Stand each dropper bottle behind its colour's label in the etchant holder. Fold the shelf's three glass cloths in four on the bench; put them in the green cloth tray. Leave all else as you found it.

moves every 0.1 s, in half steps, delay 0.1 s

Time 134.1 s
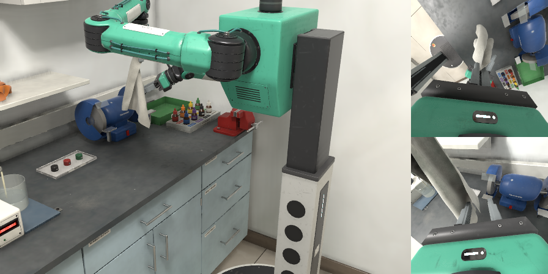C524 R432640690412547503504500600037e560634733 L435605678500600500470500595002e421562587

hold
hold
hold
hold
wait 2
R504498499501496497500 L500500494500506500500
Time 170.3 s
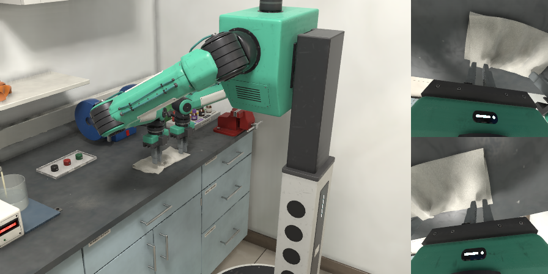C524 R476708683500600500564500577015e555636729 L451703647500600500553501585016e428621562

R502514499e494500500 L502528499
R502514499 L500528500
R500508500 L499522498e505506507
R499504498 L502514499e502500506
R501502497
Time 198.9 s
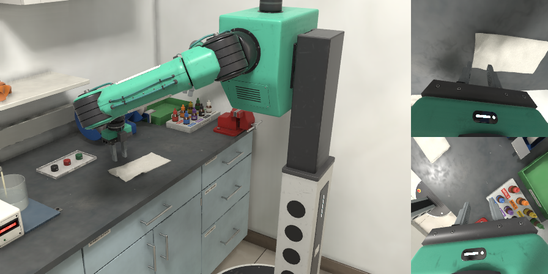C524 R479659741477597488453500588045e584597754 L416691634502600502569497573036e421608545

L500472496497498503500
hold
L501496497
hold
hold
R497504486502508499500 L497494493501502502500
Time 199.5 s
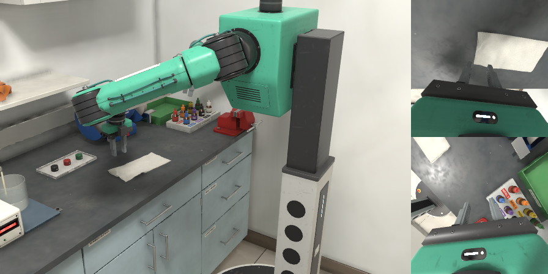C524 R479659741477597488453500588045e584597754 L416687633500600500568500574036e420606544

R490512474501516497500 L493490488503506503500e496488491
R484518461500522496500 L491486482505510502500
R482522454500528494500 L489484478507514502503
R477524449499530492500 L489482477508516503500
R478524451500530494500 L488482475506516504500
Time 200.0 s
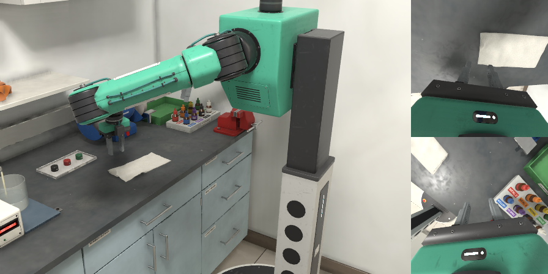C524 R475664732480598492471502596045e579600753 L414683630498600504574499567039e420603539

R480526450500530494500 L489482477506514504500
R480526450500530494500 L489482478508514503500
R481526452500530494500 L487482479508514503500
R481524452499530492500e451522485 L487482477508514503500
R480524450500530494500e448522482 L489480477508516503500
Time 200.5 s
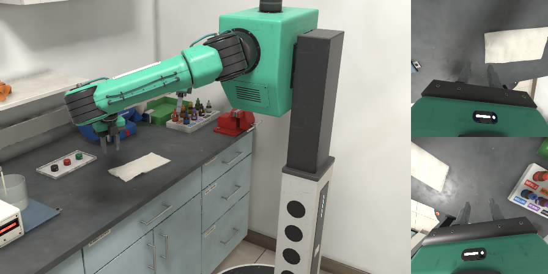C524 R469672718485599497501504600045e567608749 L410679624495599511583497556039e420600529

R478526451500530494500 L489480478506516504503
R481528452498530494500 L489480478506514504500
R482528454500528494500 L489482478508514503500
R481530452498524494500 L489482478508514503500
R478530451497522497500 L489482477505514502500
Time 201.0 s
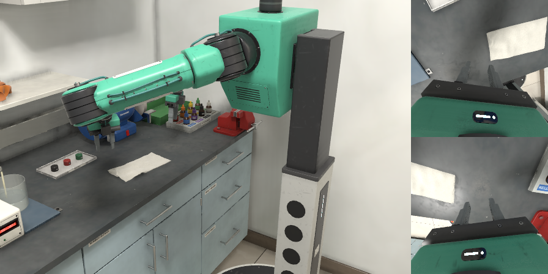C524 R463680705491600499529503596045e554615743 L407674618494598519590497543042e422596519

R478532451497520497500 L489482478505514502500
R478534451497518497500 L490482480508516503500
R478534451497518497500 L489480478508516503500
R479536452497520499500e463524467 L491480478506514504503
R479536452497520499500 L490480480506514504500e507484476
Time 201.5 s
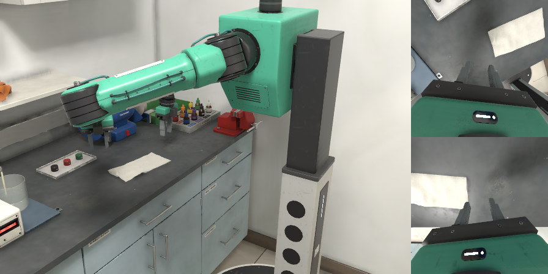C524 R456690691494600498547505588045e544624734 L403669611495596526596498529042e425593511

R479534452495518498500 L490480480508514503500e508484477
R480534454495518498500 L490480480508514503500
R480534456497518499500 L490482480506514504500
R485526463497514499500 L494486485505512502500
R490518476497510499500 L496488489503508503500
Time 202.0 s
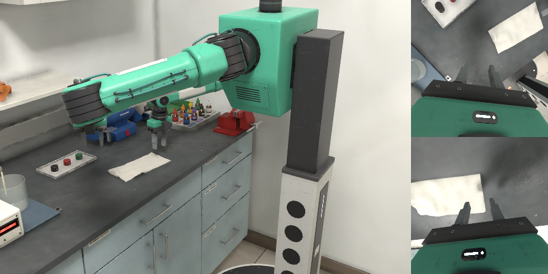C524 R450700678496600495562506579045e535630724 L400664606495594533599500516045e428589503

R496508489
R501500497
L504498500500500500500
hold
hold
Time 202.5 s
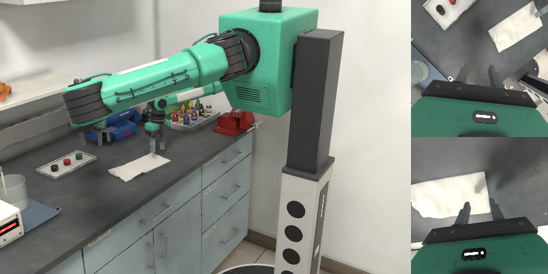C524 R449702676496600495564507576045e533632721 L399664605495594534599500513045e429588501

hold
R503498501 L503498503
R503498503 L506498504
hold
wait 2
R501508504
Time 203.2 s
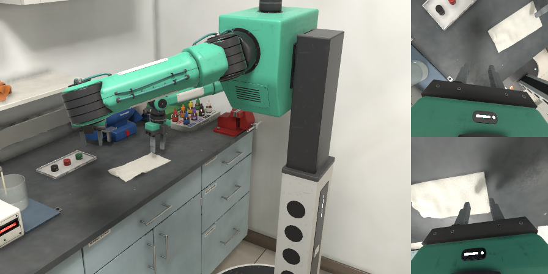C524 R449702676496600495564507577045e533632721 L399664605495594534599500513045e429588501

R502518506
R502526506500498500500
R500528506
R501524504500498500500
R503518501
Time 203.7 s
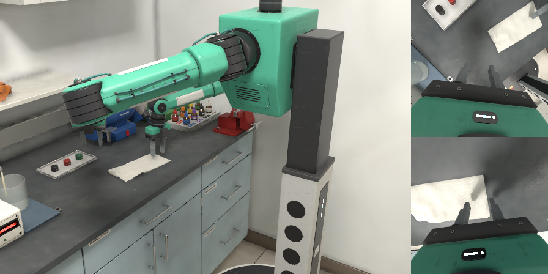C524 R448707678496600495563507577045e534634719 L399664605495594534599500513045e429588501

R503514501
R503512501
R503510501
R503508501
hold
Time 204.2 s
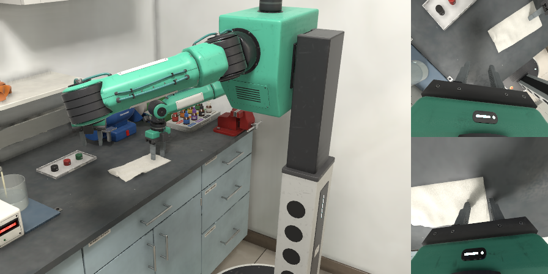C524 R449711678496600495563506578045e534635718 L400664605495594534599500513045e429588501

hold
R502508499499500503496
R499508496497500503490
R495508493
R493506488493500505493
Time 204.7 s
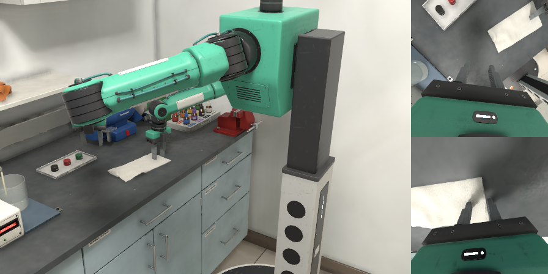C524 R449711679496600496563506577037e534635718 L400664605495594534599500513045e429589501

R490506487
R492508486494498507490
R491508484492498507490
R492506486492500507494
R491508484490500508500
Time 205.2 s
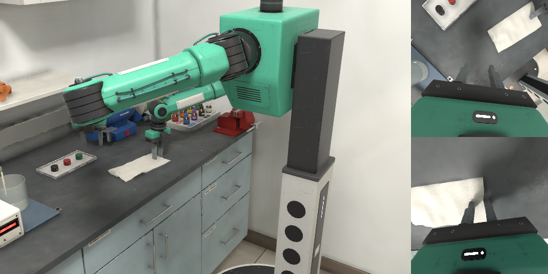C524 R448711678494600494563508577025e534636718 L400664605495594534599500513045e429589501

R493508488491500506492
R492508486492498507500
R496508489492498507500
hold
R496510491495500504493
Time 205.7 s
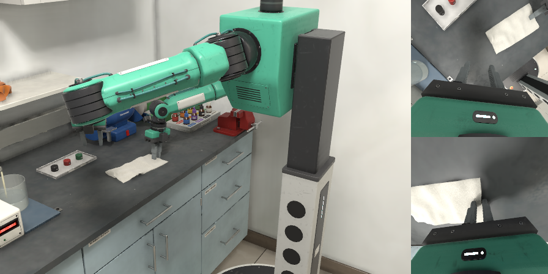C524 R447711676491599489562514577014e535637718 L400664605495594534599500513045e429589501

hold
R500508496496500501505
hold
hold
R504510500
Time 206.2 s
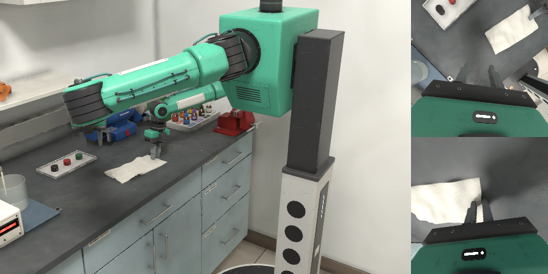C524 R446711675489599487562517577014e535637718 L399664605495594534599500513045e429589501

R503498501500500500500
hold
hold
hold
hold
R503494503
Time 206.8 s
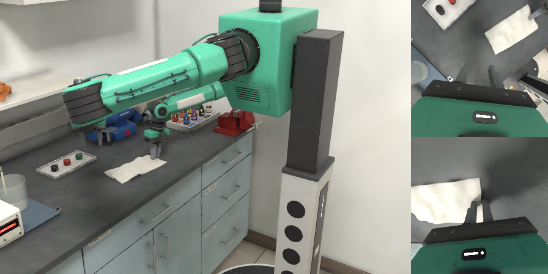C524 R446711675490599487562517577014e535637718 L399664605495594534599500513045e429589501

R503486503500500500505
R503480501502500499500
R501480497503500497518
R500484494510500492500
R497490493515500490509
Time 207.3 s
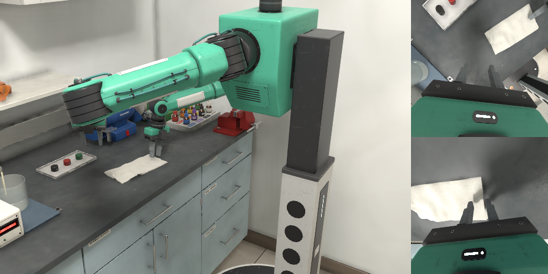C524 R446708675491599488562515577037e535636719 L399664605495594534599500513045e429588501

R496492491512500491500
R500494494508500493500
R501496497
hold
hold
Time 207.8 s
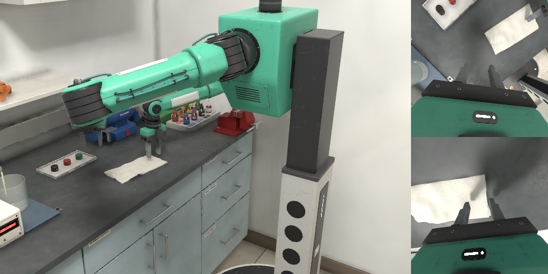C524 R445706673498600497563503577046e528634715 L399664605495594534599500513045e429588501

R503502501
R503508501
R503512501
R503514501
R504516500
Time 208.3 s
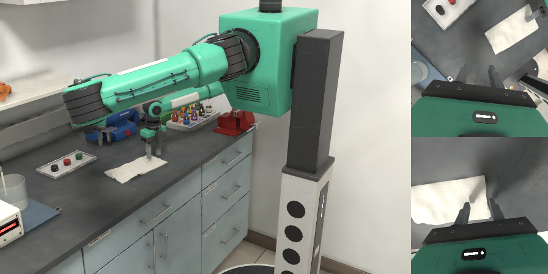C524 R445708673498600497563503577046e529635715 L399664605495594534599500513045e429588501

R504516500
R503512501
R503508501
hold
hold
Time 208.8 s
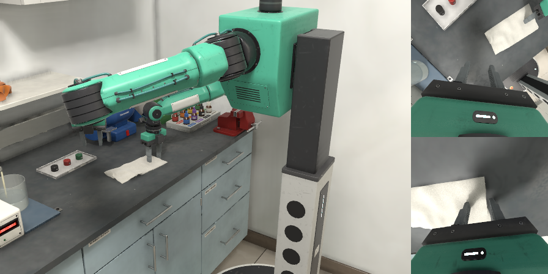C524 R445711673498600497563503577046e529636713 L399664605495594534599500513045e429588501

hold
R501504497500500500494
R500504496500500500489
R498502494
R499502496498500501494
R499504496
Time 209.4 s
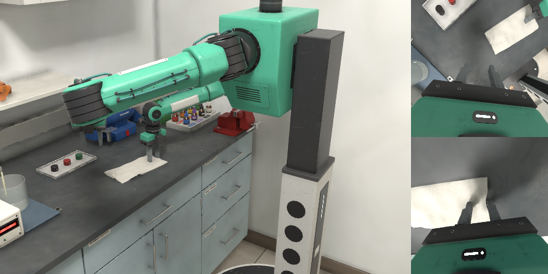C524 R444711673498600498563503577035e528636713 L399664605495594534599500513045e429589501

R500502496498500501495
R500502496
R500504496499500503494
R499502496
R501504497498500501495
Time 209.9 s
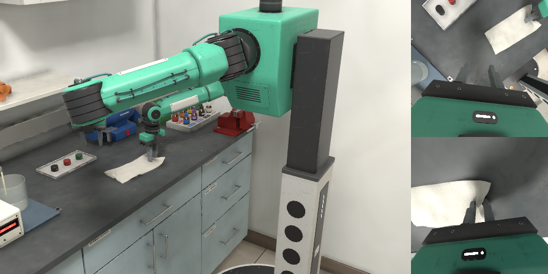C524 R443711671496600496563505577018e528637712 L399664605495594534599500513045e429589501

R499504496496500501500
R500504496
R501504497
hold
hold
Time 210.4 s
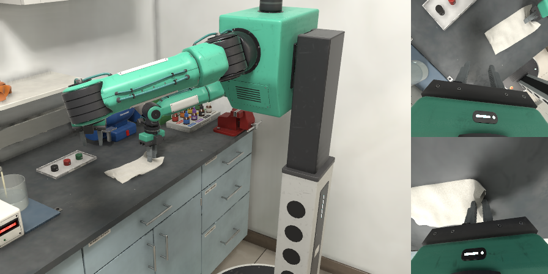C524 R443711671496600495563507577014e528637712 L400664605495594534599500513045e429588501

R505502502498500501493
R509502505498500501493
R509502507500500500494
R506502504
hold
hold
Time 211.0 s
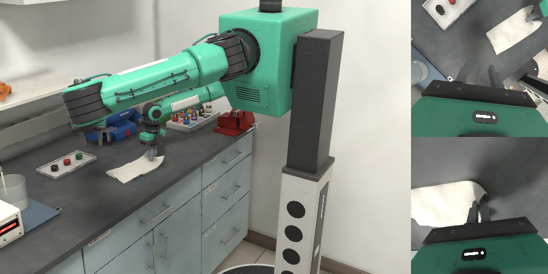C524 R443711671495600494563508577007e529637712 L399664605495594534599500513045e429589501

hold
R502494499 L502498499502502499500
R501486497502500499500e490490502 L499496498503504501500
R498474494504500499500 L499496496504506500500
R497466493504500499500 L499496496506506500500
R497464493503500497500 L498496494506506500500
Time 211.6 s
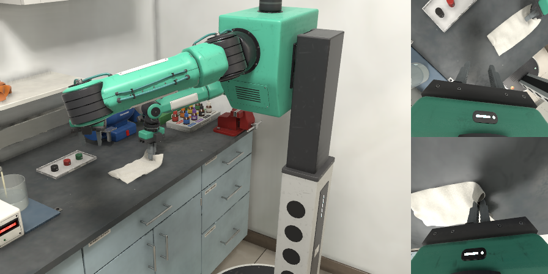C524 R443708670496600496563506577005e527635713 L399663605497593536600500510045e429588500

R498464494505500496500 L498496494506508500500
R497464493 L497496497506508500500
R496466491503500497500 L499494496506508500500
R494464490503500497500 L498494494506508500500
R490462487 L498496494506506500500
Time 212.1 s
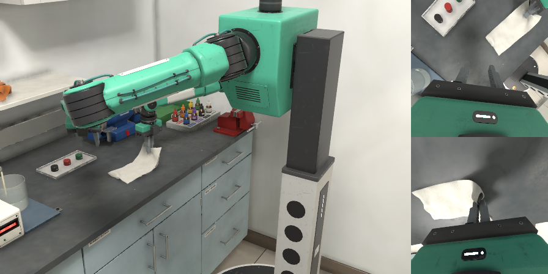C524 R441698668499600499563501577005e524632713 L397663603500591542600499503045e431588497

R490460485502500499500 L499496496504506500500
R489458483 L499496496504508500500
R486456480e476480493 L498496494506508500500
R487458479e473478491 L498496494506506500500
R487458479 L498494494506506500500
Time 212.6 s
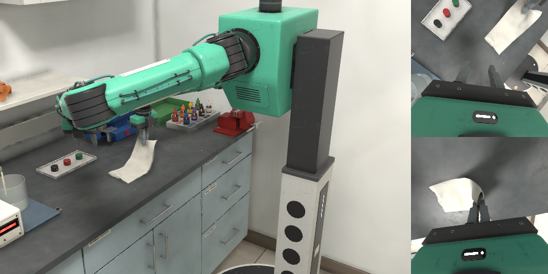C524 R437687663500600500563500577005e518628711 L396662601503588547600498496045e432588495

R486458480 L498494494506508500500
R486458480 L499496496506508500500
R487456484 L499496496506508500500
R489456483 L499496496506508500500
R491456482 L498494494506506500500
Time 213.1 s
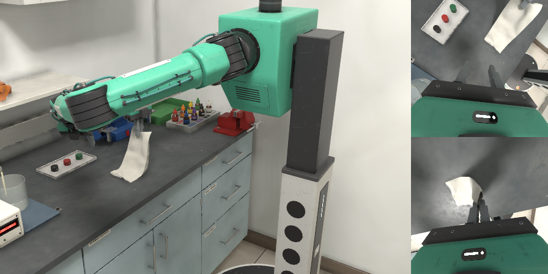C524 R432675657500600500563500577005e512623708 L395662600508585552599498488045e434588494

R492454486 L498494494506506500500
R492452486 L498494494504508500500
R495454487 L499496496504508500500
R496454491 L499496496506508500500
R496452491e481474497 L498496494506508500500
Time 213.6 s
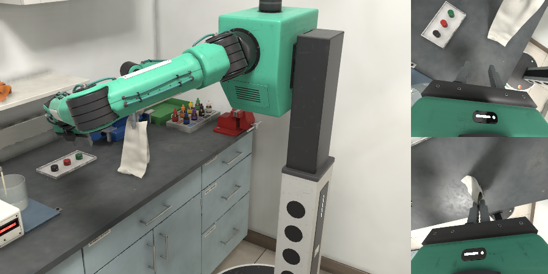C524 R430663653500600500563500577005e507619706 L393661598512582556598499481045e434589493

R496450491 L498494494506506500500
R496450491 L498494494506506500500
R498452490 L498496494506508500500
R496452491 L498496494506508500500
R496454491 L499496496506506500500
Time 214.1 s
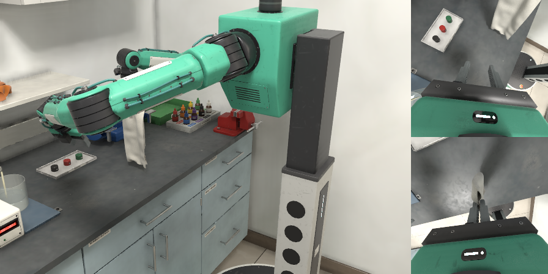C524 R428650650500600500563500577005e503612705 L392660597516579560597500474045e435590492

R499462492e486472497 L500496496504506500500
R500474496e488470503 L501496497
R502486499 L502496499
hold
hold
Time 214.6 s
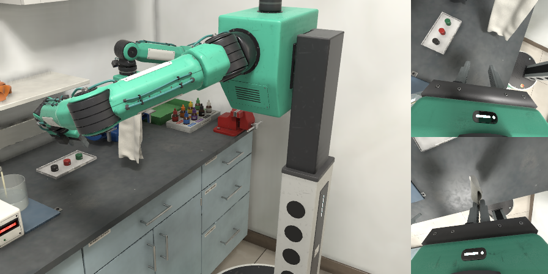C524 R427643649500600500563500577005e500606705 L391660596519577561596500471045e435591492

hold
hold
hold
hold
hold
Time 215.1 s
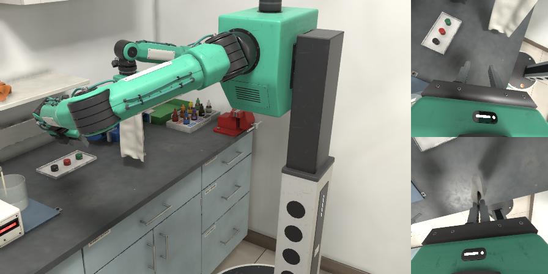C524 R427643649500600500563500577005e500606705 L391660596519577561596500471045e435590492

hold
hold
hold
hold
hold
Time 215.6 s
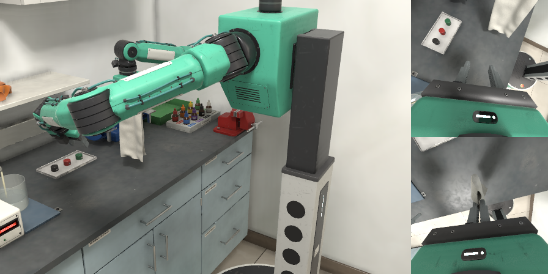C524 R427643649500600500563500577005e500606705 L391660596519577561596500471045e435590492

R512498515500498500500
R524498529
R533500541500498500500e525486546
R541502550500498500500e531478557
R544500556500498500500e538490554
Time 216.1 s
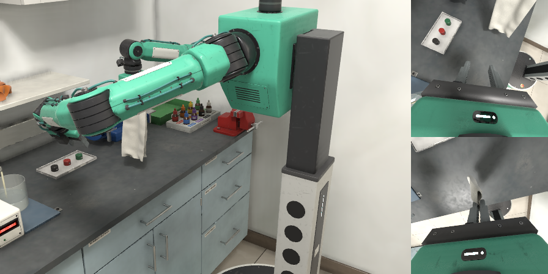C524 R432643656500600500562500578005e503605711 L391660596519577561596500471045e435591492

R543500554500496500500
R542500552500496500500
R544500551
R545500553500498500500
R543502554499496498500
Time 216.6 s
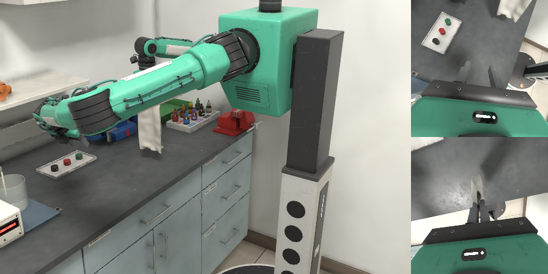C524 R443644670499600500560500580005e515605725 L391660596519577561596500471045e435590492

R543502554499496498500
R543500554
R543500554500498500500
R543502554500496500500e551492536
R543502554500496500500
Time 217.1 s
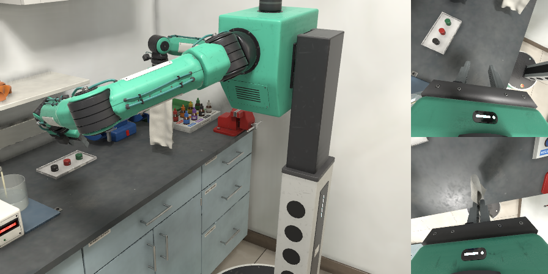C524 R454645686500600500558501582005e530606736 L391660596519577561596500471045e435590492

R543500554
R544500551500498500500
R544500551500496500500
R543502554
R540502553502498499500
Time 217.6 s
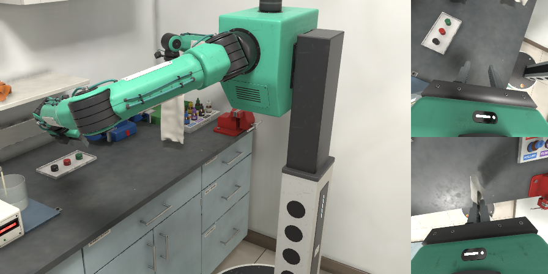C524 R466645700499600499555501584005e545604745 L391660596519577561596500471045e435590492

R538506547502496499500
R532512537
R520518522
R508520510
R503524501
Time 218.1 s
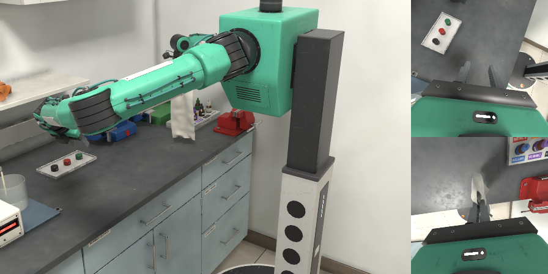C524 R473649710500600500553500585005e557603749 L391660596519577561596500471045e435591492

R500528496e497506497
R498528490
R496528489
R491528484
R487528477502500499500
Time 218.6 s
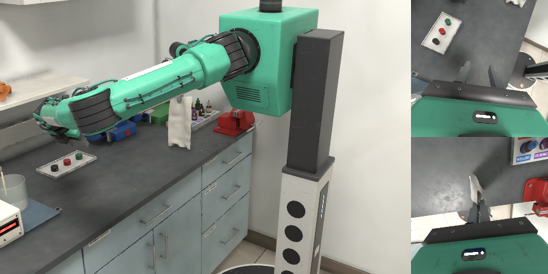C524 R472657708500600500554500584005e557606748 L391660596519577561596500471045e435590492

R485530474504500499500
R486528471
R486526471502500499500
R485528474504500499500
R485528474
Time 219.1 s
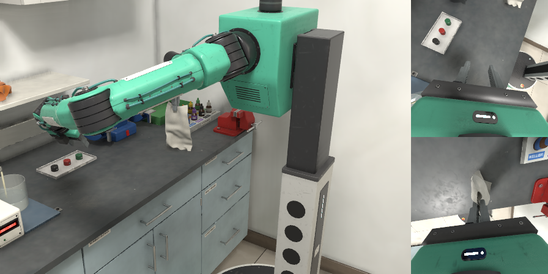C524 R467665701502600503553497584005e550611744 L391660596519577561596500471045e435590492

R485528474502500499500
R485528474502500499500
R484528472502500499500
R484526472502500499500
R484526472504500499500
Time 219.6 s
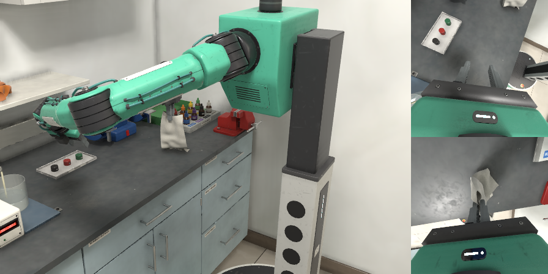C524 R462674693503600505553494584005e542616738 L391660596519577561596500471045e435590492

R484526472
R485524474502500499500
R487522473502500499500e470508478
R486522471502500499500
R484520472502500499500
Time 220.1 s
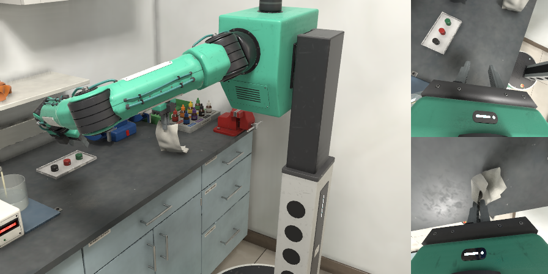C524 R457681685505600507553491584005e534620731 L391660596519577561596500471045e435591492

R484520472502500499500
R484518472502500499500
R484518472502500499500
R484518472502500499500
R484518472502500499500
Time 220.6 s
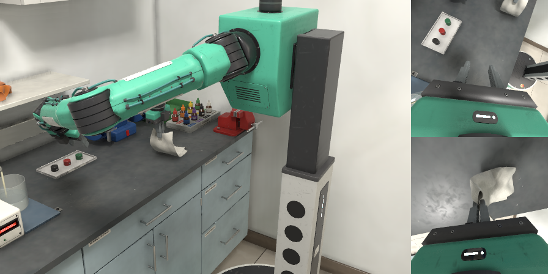C524 R452687677506599509553489584005e527623724 L391660596519577561596500471045e435591492

R484516472502500499500
R485516474502500499500
R487512479
R492508486503500501500
R499502492
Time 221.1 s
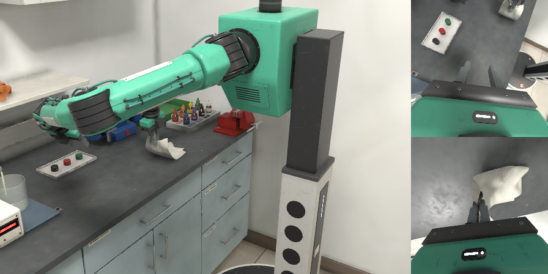C524 R448691670507599511553487584005e521626716 L391660596519577561596500471045e435591492

hold
hold
hold
R498504494
R493508488
R490512480
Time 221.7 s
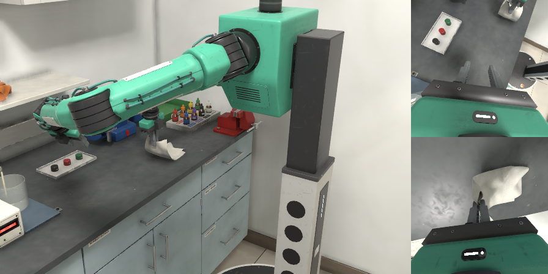C524 R447692669507599512553486584005e520626715 L391660596519577561596500471045e435591492

R489514477e480500476
R488516475
R486514475
R487516473
R486516475
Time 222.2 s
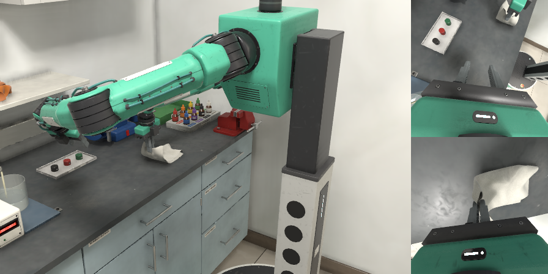C524 R443697663507599512553486584005e515627708 L391660596519577561596500471045e435590492

R486516475
R487516477498500501500
R489516477
R489516478497500503500
R490518480
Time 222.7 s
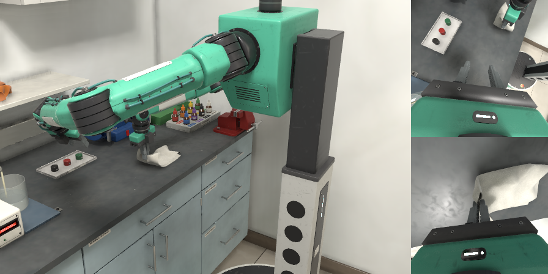C524 R439702656507599511553487584005e511629700 L391660596519577561596500471045e435590492

R490518480496500501500
R489516478496500501500
R488516481497500503500
R491514484
R496508491499500503500
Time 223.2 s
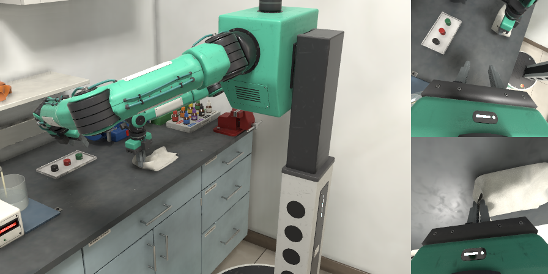C524 R435707650505600508553490584005e509632693 L391660596519577561596500471045e435590492

R500502496
hold
R502498499
hold
hold
